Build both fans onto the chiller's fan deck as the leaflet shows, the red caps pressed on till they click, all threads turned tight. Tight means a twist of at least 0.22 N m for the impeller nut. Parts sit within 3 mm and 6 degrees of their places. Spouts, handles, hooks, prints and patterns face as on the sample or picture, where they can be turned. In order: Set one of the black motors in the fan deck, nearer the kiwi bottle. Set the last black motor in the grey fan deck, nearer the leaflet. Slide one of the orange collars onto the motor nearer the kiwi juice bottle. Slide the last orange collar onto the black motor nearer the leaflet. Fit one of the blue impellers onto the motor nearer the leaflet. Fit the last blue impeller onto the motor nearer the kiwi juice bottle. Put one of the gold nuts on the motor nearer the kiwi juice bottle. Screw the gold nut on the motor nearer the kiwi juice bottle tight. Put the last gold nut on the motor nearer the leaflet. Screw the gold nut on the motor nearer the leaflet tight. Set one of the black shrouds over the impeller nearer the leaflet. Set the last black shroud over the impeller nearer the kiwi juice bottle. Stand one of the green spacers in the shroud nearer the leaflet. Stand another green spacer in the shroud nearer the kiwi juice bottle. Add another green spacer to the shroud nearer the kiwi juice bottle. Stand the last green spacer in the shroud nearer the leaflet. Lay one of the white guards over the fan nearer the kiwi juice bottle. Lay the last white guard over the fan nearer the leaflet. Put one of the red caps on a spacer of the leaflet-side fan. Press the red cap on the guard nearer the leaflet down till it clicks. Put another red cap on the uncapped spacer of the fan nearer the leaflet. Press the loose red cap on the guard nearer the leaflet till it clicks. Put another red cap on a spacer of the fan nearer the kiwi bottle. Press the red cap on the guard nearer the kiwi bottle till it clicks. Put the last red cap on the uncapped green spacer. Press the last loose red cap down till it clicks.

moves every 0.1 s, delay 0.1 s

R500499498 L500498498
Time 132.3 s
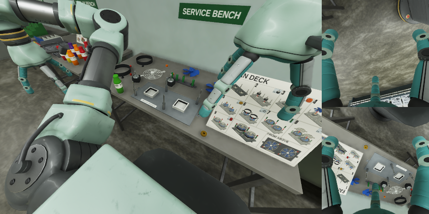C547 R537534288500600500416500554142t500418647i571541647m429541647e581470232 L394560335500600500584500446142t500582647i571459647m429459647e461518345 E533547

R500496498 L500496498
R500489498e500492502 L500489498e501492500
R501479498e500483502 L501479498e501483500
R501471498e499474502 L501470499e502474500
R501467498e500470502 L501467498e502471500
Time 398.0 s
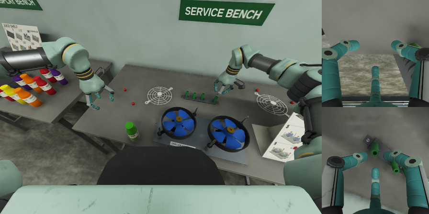C552 R592617371500600500400500507036t500474646i522513646m478513647e610548302 L425598337500600500597500526070t500543646i537479646m462479647e374530288 E500552

R500499498 L500499499
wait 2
R501505498
R501513498
R501522498
R501528498t500503501i498498501m504498500
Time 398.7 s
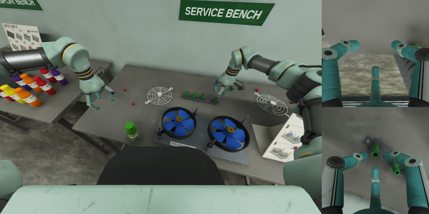C551 R593619371500600500400500507036t500474646i522513646m478513647e610548302 L425599337500600500597500526070t500543646i537479646m463479647e374530288 E500552

R501525499t500511501i491495501m510494500
R501520498t500511500i490494500m510494500
R500511499t500503499i497498499m503498499
Rt500506497i492495496m508495496
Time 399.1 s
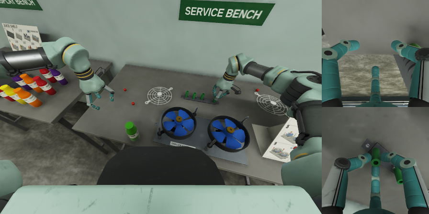C552 R593627371500600500400500507018t500484647i515509647m486509647e609553303 L425599337500600500597500526070t500543646i537479646m462479647e374530288 E500552

Rt500503499i497498499m503498499
Rt500508498i491495497m509495497
Rt500511495i486492493m513493493
Rt500512494i484491491m515492491
hold
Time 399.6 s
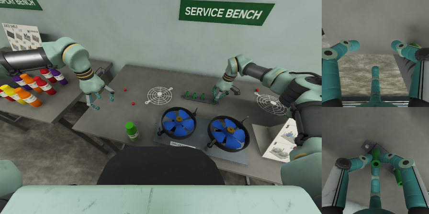C551 R593628371500600500400500507014t500486646i514508646m488507646e609554303 L425599337500600500597500526070t500543646i537479646m463479647e374530288 E500552

R500499498t500511495m514492492
R500497498
R500488497m514493492
R501475495
R503459486500497500500
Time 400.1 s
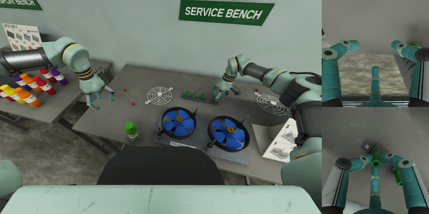C552 R593628371500600500400500507014t500486646i514508646m488507646e609554303 L425599337500600500597500526070t500543646i537479646m462479647e374530288 E500552

R507449474500494500500
R511446460500490500500
R514449450500486500500
R516454442500484500500
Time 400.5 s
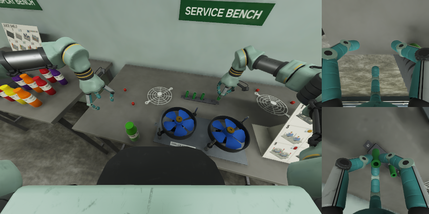C552 R594614365500600500400500502014t500486646i514508646m488507646e616546297 L425599337500600500597500526070t500543646i537479646m462479647e374530287 E500552

R517460438499483500500
R518464435499483500500
R518468434499484500500
R518470433499487501500 L500499499
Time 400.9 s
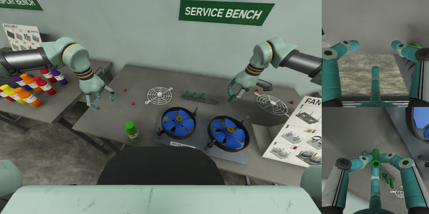C551 R600600345500600501401500483014t500486646i514508646m488507646e631538278 L425598337500600500597500526070t500543646i537479646m462479647e374530288 E500552

R518473433499491501500
R516478441
R513483452499497500500
R507489469
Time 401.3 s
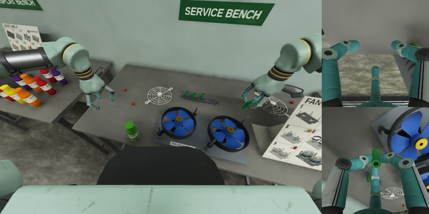C551 R605593328500600500404500474014t500486646i514508646m488507646e637538264 L425598337500600500597500526070t500543646i537479646m462479647e374530288 E500552

R503494483m514494493
hold
hold
hold
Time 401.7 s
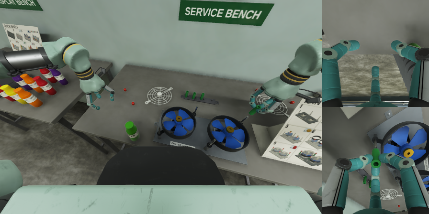C551 R607591320500600500404500472014t500486646i514508646m488507646e640539258 L425598337500600500597500526070t500543646i537479646m462479647e374530288 E500552

hold
hold
R500501499
R500503499
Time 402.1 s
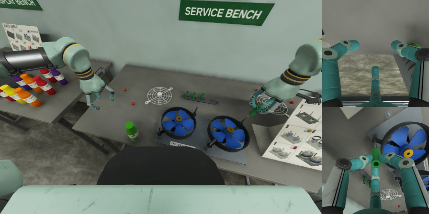C551 R607591320500600499404500472014t500486646i514508646m488507646e640539258 L425598337500600500597500526070t500543646i537479646m462479647e374530288 E500552

R500505499
R500506499
R500506499
R500507499
